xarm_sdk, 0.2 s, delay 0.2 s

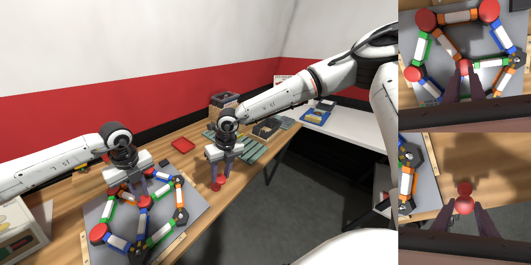R 420 -263 97, 0 0 -100, -7 -100 0, 47. L 483 32 92, 0 0 -100, 28 -96 0, 18. Base. Head -26 34. Camera 150 -38 546, 74 -36 -56, -43 -90 0
right.set_servo_cartesian([419.8, -262.6, 96.8, -179.8, 0.0, -4.1])
right.set_gripper_position(314)
left.set_servo_cartesian([482.7, 31.5, 92.3, -179.9, 0.1, 16.4])
left.set_gripper_position(121)
base.move(0.0, 0.0, 0.0)
head.move(-25.7, 34.4)

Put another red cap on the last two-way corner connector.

right.set_servo_cartesian([419.5, -262.4, 96.5, -179.8, 0.0, -4.2])
right.set_gripper_position(251)
left.set_servo_cartesian([482.7, 31.6, 91.9, -179.9, 0.2, 16.4])
base.move(0.0, 0.0, 0.8)
